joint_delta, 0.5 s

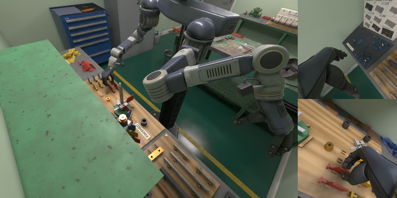R joints 95 44 -121 108 31 -46 23, 403 -198 69, -3 14 -99, 98 21 0, 14, tips 15 31 125, 24 60 126, 6 61 126, -10 40 66, -22 39 59. L joints 28 86 57 105 -72 -93 -34, 179 619 423, 0 0 -100, 2 -100 0, 96, tips 15 12 123, 21 -106 124, 4 -106 125, -13 -107 122, -28 -104 102. Torso joints 730. Base. Camera 584 617 791, -38 -56 -74, -87 50 7

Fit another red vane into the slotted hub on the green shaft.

R504484480470482527498486t500508499i500491499m500492499r500500500l500501500 B500500500
